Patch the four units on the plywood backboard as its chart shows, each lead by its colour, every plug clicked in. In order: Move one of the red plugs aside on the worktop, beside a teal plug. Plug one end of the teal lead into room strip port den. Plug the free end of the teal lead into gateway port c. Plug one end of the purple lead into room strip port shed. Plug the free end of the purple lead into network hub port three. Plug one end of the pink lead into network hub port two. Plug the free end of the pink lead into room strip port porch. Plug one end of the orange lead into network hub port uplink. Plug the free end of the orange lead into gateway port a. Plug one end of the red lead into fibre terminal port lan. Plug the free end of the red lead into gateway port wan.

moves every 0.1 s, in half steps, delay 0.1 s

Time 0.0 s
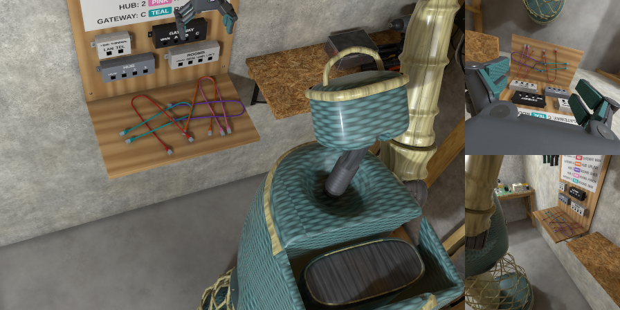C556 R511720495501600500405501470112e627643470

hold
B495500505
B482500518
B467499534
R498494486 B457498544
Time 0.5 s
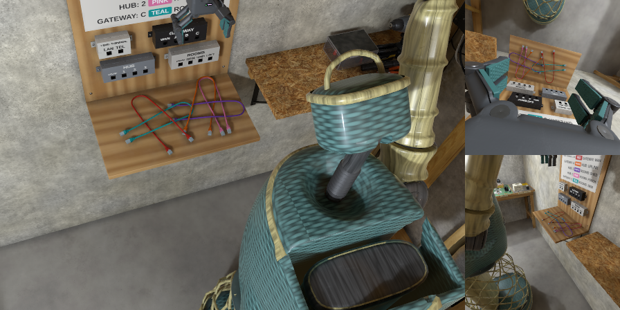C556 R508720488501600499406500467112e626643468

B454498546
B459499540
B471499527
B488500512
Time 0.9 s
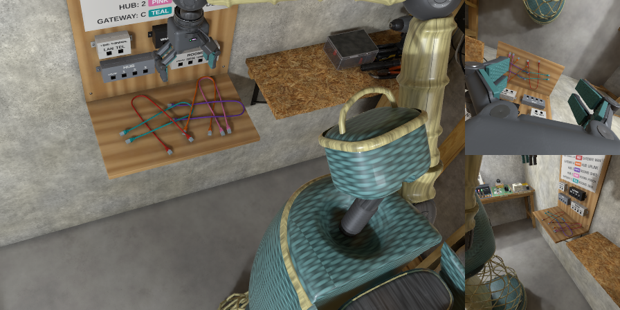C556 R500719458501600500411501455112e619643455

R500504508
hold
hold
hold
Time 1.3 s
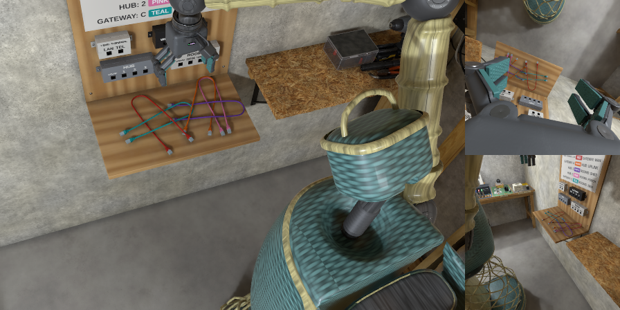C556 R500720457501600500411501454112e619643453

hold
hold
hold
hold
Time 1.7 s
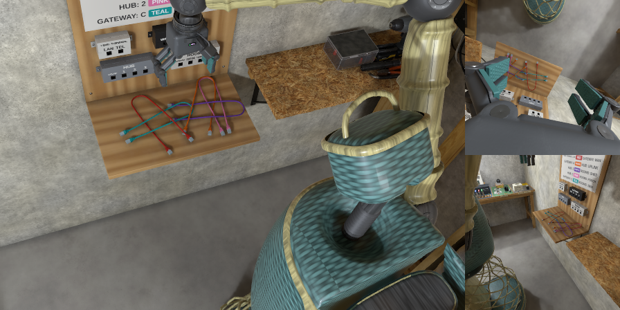C556 R500720457501600500411500454112e619643453

hold
hold
R497502500499500501500
R496506496496498501500
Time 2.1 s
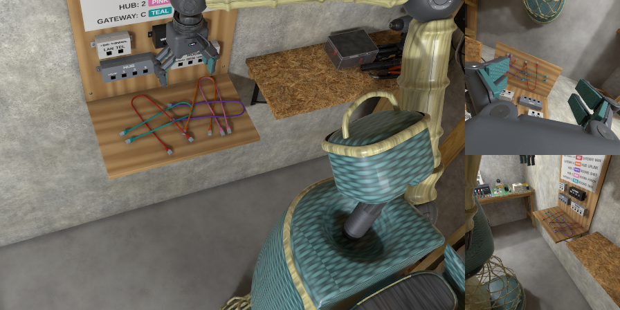C556 R500720456501600500411500454112e619643453

R492510488493496504500e497504505
R485514484490494507500e497504505
R481518479485492511500e497508511
R476522473481490512500e498510518
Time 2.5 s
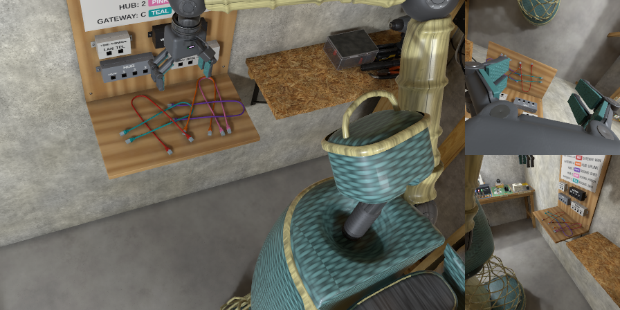C556 R498722454497600493413494451112e619644454

R472522472478490514500e495514521
R468524467476490519500e494516524
R464524463473490521500e496518528
R460522461472490525500e495520531
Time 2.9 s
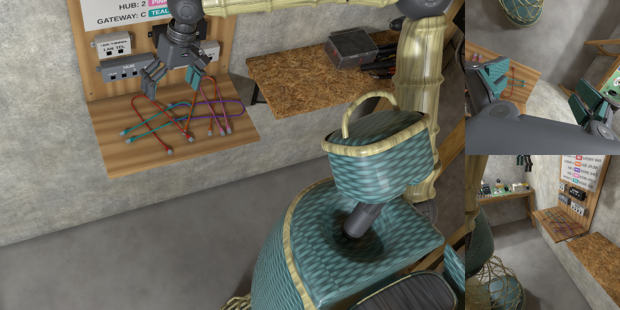C556 R491727447486596476419475447112e618647458

R454520463469492528500e495524534
R451516466469494531500e494526535
R446514470470498532500e495528537
R446512476471504534500e496530541
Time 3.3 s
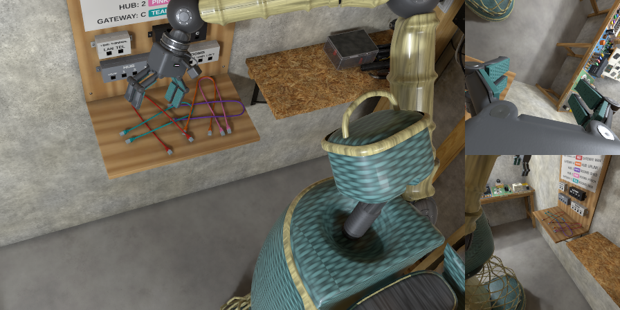C556 R481731439469584455430448452112e616651464

R443510487472508538500e498534542
R443510500474514537500e498536542
R443516511477520534500e496540544
R443520524483524532500e496540544
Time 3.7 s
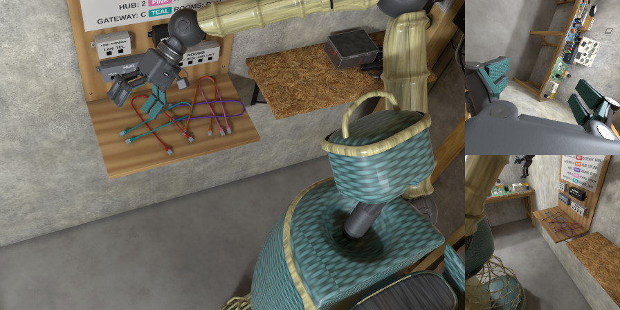C556 R468734437445563444444423469112e614658473

R448530538487530528500e496542544
R455540551489536523500e497544545
R464554562493538517500e497548545
R473568569498540507500e496548544
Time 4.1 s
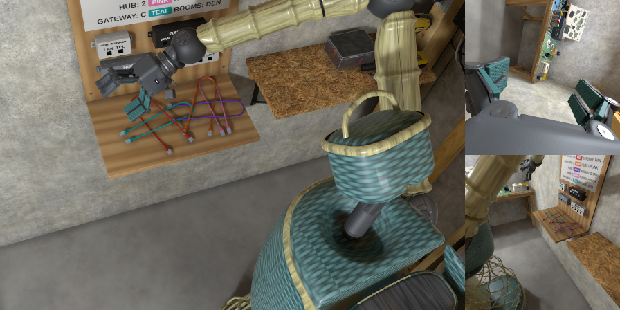C556 R458742446423546455455412488112e613667481

R486584574501542499500e496550541
R502600574505542490500
R519614572508540482500e498552540
R534620568510536475500e501552540
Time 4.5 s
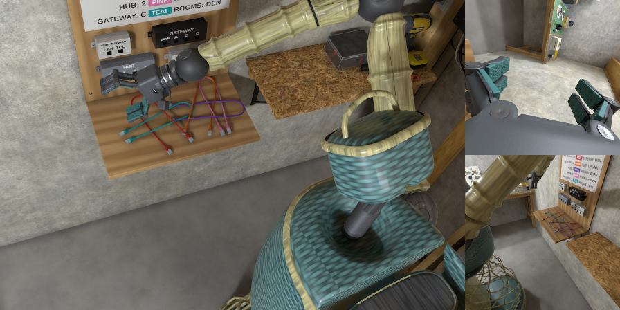C556 R456761462415549480450413500112e612677490

R549630566512534465500e501554537
R559622557511528461500e500550533
R564606550512522460500e503542527
R567586545512516460500e506538524
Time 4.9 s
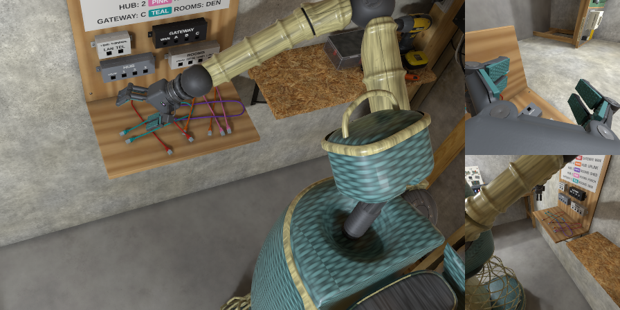C556 R467787475428569502431428507112e612689498

R566568540509512459500e509536522
R563550540509508459500e510534520
R559536539508504461500e512532519
R556520536505500463500e516528518
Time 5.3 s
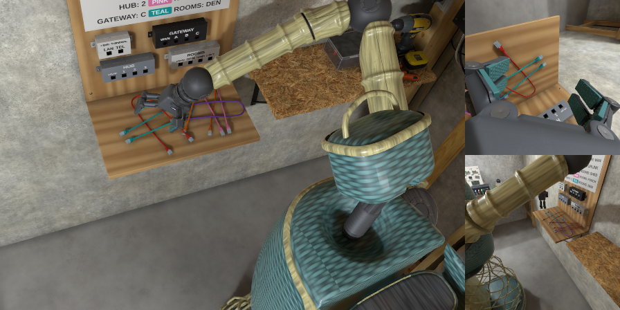C556 R481800484451587512414450508112e614697504

R553510533502498466500e515526516
R551504530499496469500e515522514
R547500525499494472500e513522512
R544496519497494473500e512520511
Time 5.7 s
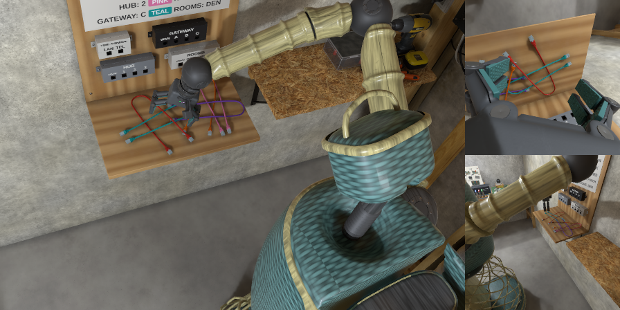C556 R492803490470595511405470506112e618703507

R543494515494494476500e511518509
R539494514494492478500e511518509
R533492510494492481500e509516508
R529492506494494484500e508512506
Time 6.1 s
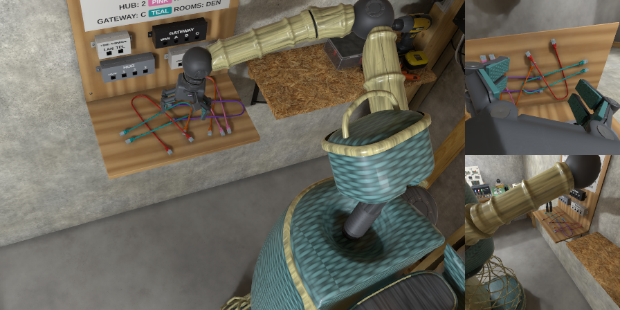C556 R502801493489599506401489501112e621708509

R525494504495494486500e507510505
R521494503495494488500e504510504
R515496502495496491500
R510498502497498494500
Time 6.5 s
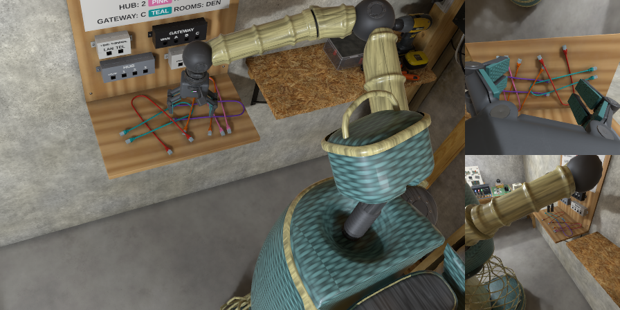C556 R507800494498600501400498497112e623710511

R504498499
R501498499
hold
hold
hold
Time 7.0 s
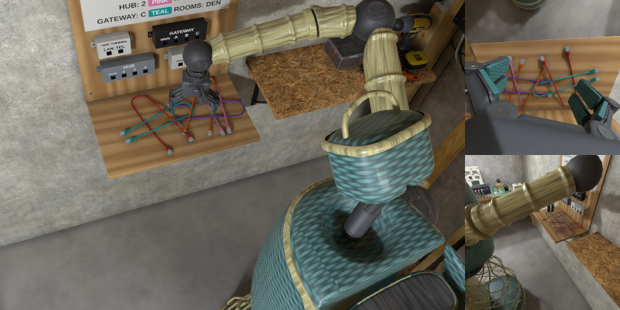C556 R508800494500600500400500496112e623710511

R494518503504484504460
R493536507509466508460
R491554511516450509460
R487566512521438511460
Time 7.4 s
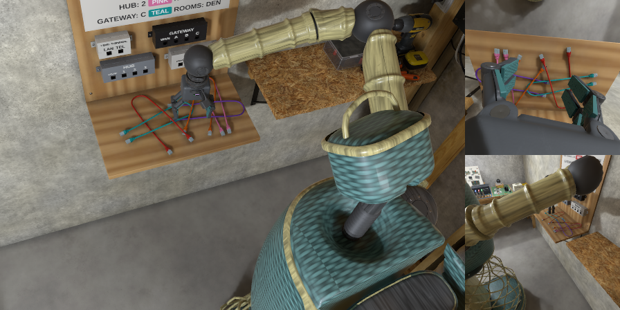C556 R507805496496600505402497479078e624712512

R484574512523434511460
R487572512525438510466
R490566509521452508500
R493552504515468505500e495528507
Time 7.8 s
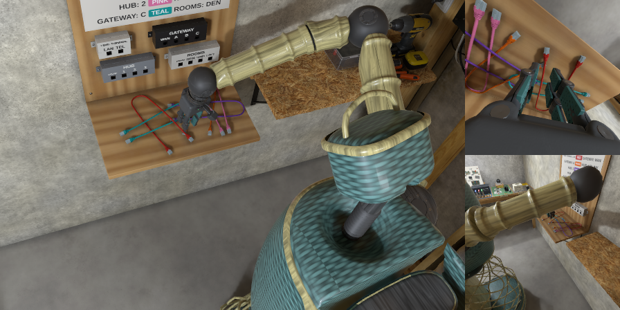C556 R504821498484597516423498437023e623719514

R496530501507484502500
hold
hold
hold
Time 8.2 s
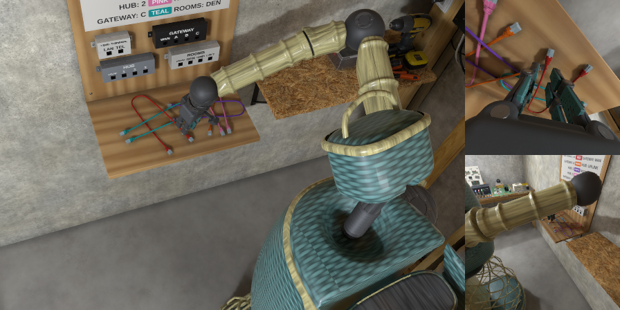C556 R504826499481596519430500429023e622723515

hold
R505514493508498506497
R508526485515496514500
R506530486512498513500
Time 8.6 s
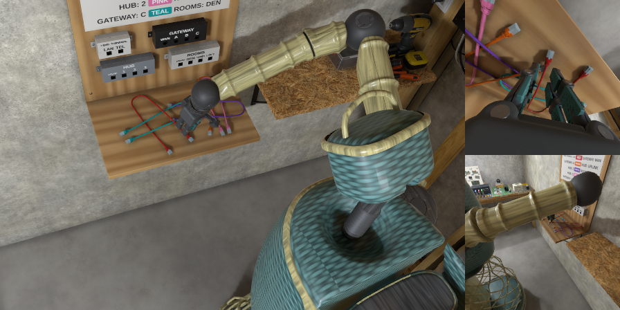C556 R504828498477595523430501428020e623723515

R500526494508498509500
R494526503
R493524504
hold
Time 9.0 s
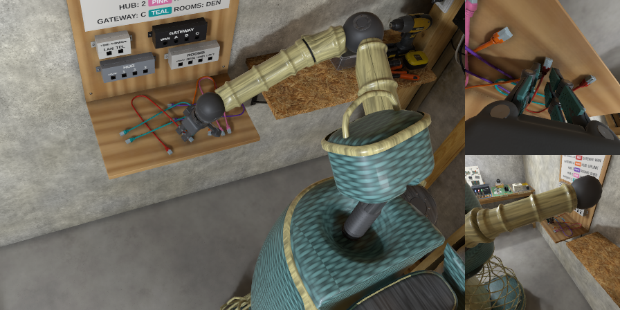C556 R504834497472592527431501427021e623726516

R500506500
R499506501500500500480
hold
hold
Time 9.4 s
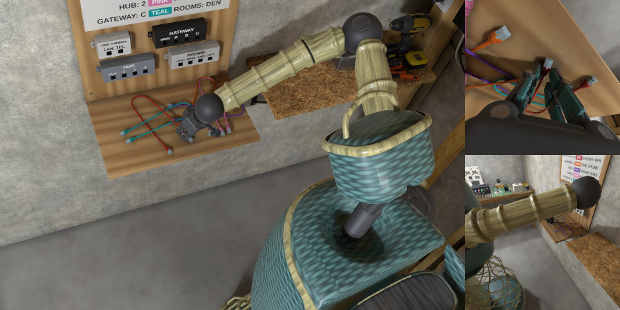C556 R504834497472592527431500427020e622727516

hold
hold
hold
R501476501500512503500
R499450501500526506500e509482498
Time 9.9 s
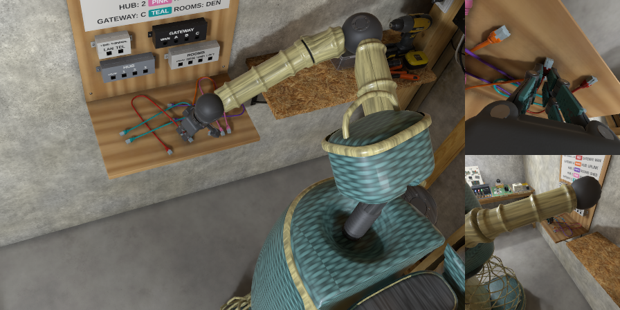C556 R504835497472592527431500427012e622727516

R490432504494546511500
R481434506489562518500
R474448510486570523500
R471464513484572525500e487512501
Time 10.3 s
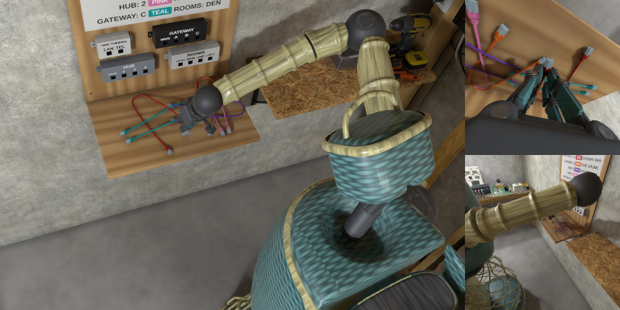C556 R502822498474591532412491453012e623723515

R469470514483574526500e487520504
R469472514483572526500e483518502
R469472514484572527500e482514500
R470472511486572529500e480512499
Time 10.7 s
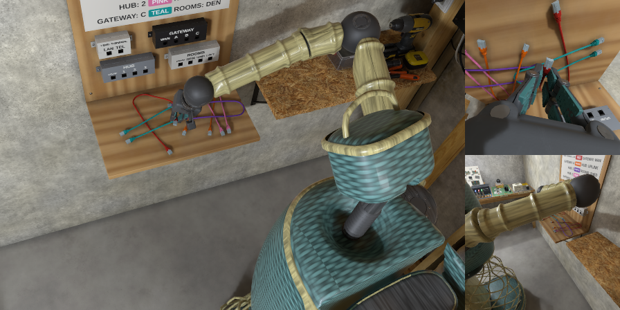C556 R495815501475590535405471508012e619726515

R470472511486572529500e480512499
R471474513486570529500e482518500
R475478511487560525500
R480484507490544519500
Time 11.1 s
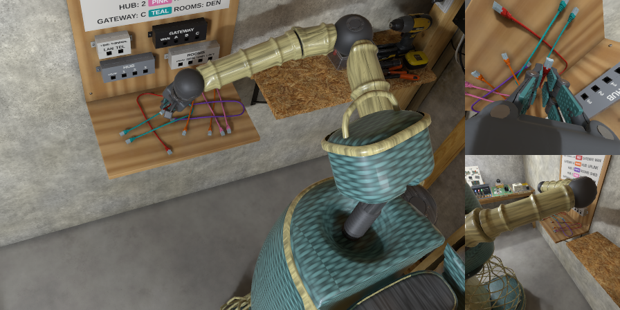C556 R489809504476589539431456558012e615729515

R490490504497524511500
R497496500498508504500
hold
R500500500500500500500
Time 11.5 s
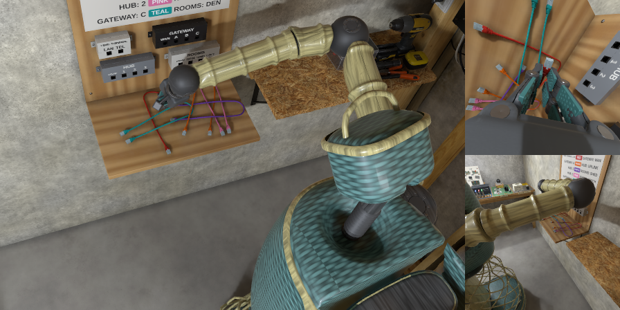C556 R486806505476589540450454573012e613730515

R496502501500500497500
R479512503493504490500
R460524509485506481500
R440536516479510470500
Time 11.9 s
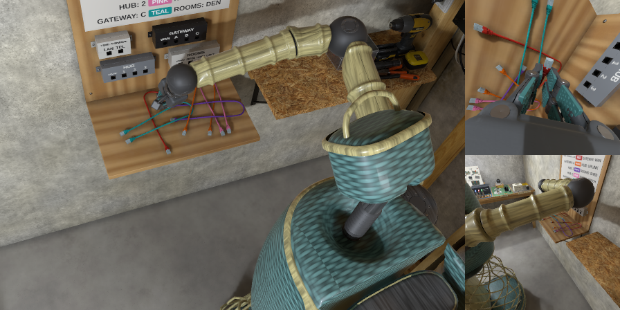C556 R484807506479590538449457575012e610731514

R427542520475512463500
R421544517477510462500
R421544514479504465500
R422544508486494475500
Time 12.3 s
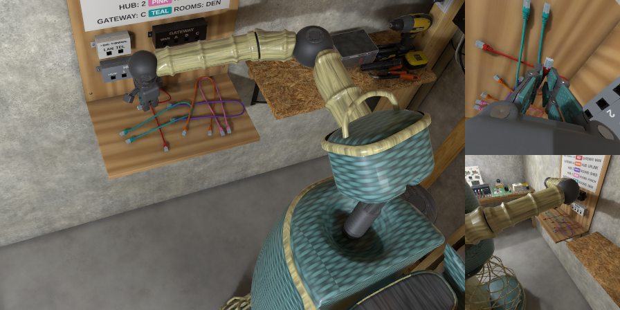C556 R472815510502597523448481583012e585738507

R421544501491484484500
R422544494498474491500
R424544490503468497500
R438536491504472502500
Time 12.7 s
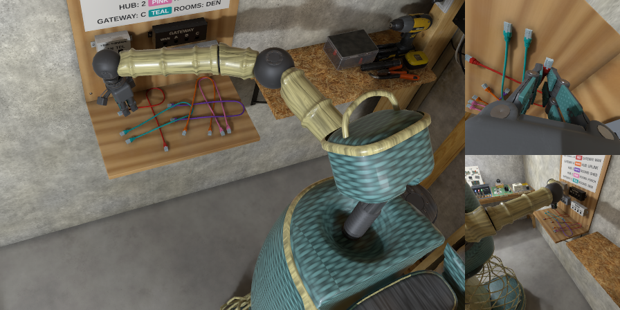C556 R453826511519597513438502579012e560749493

R456530493501480501500
R475526499501488501500
R487524498501494501511
R496514498
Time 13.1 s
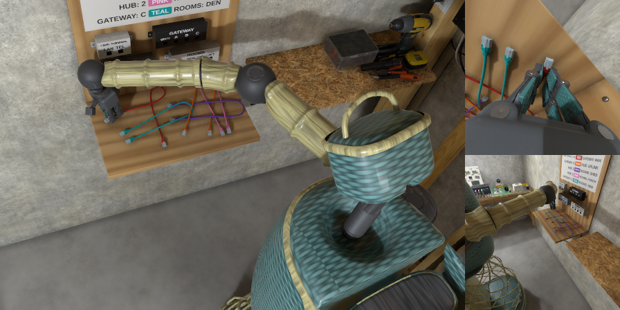C556 R442833509517597516427501568012e550755485

hold
hold
R500500500
hold
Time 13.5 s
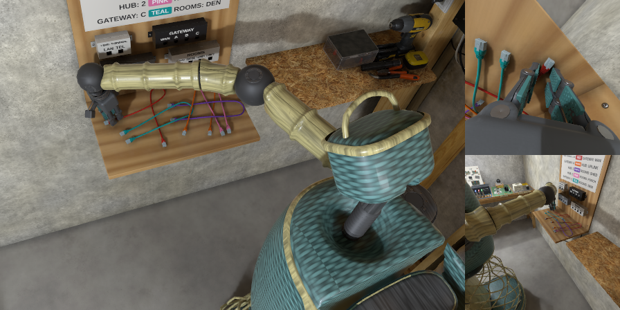C556 R441835509516597517426501568023e550756485

hold
hold
R497478497
R498460491500502500500
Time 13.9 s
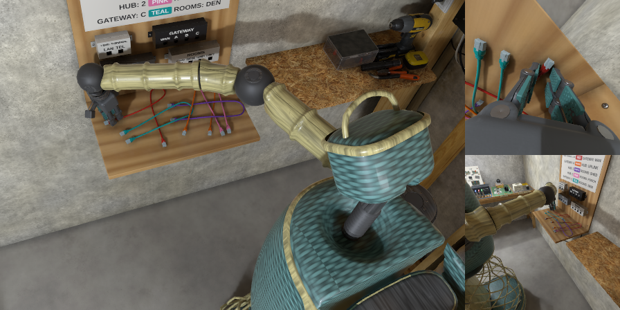C556 R441835509516597517426500568023e549756485

R521460481494508508500
R551474473486514515500
R574486477483518517500e607492584
R578498476482518519500e612508580
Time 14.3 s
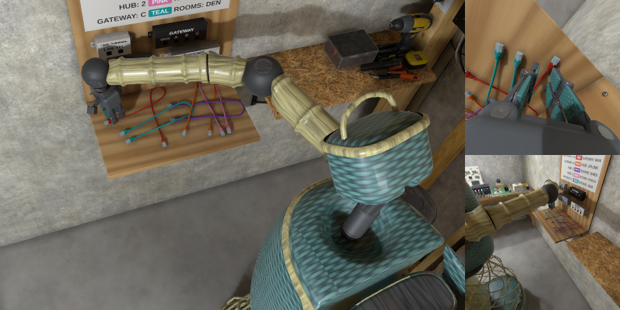C556 R446828505511599512430499572023e558750492

R562508477482514516500
R543510483487510509500
R522508491493506504500
hold
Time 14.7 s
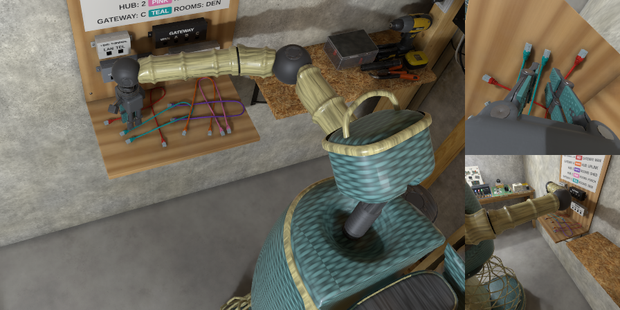C556 R459828501501600501438499579023e578752505

hold
hold
R492510494
R484520491
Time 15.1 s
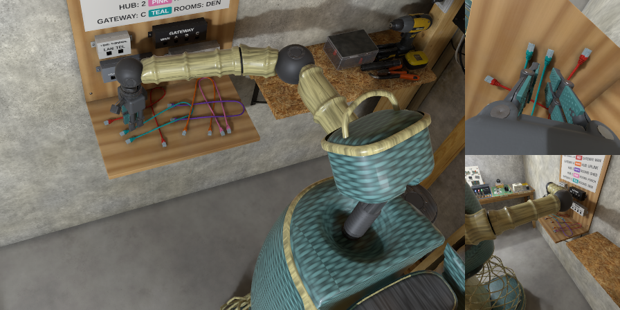C556 R460829500500600500439500579023e579753505

R485526492500502500500
R493524495
R500524500
R501522501
